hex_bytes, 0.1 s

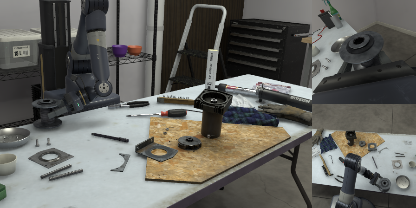R -389 471 1277, -87 35 -36, -38 0 92, 68. Camera 1266, 1 31 95, 100 -4 0

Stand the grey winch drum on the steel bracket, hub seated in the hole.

7F77FA813800800800619
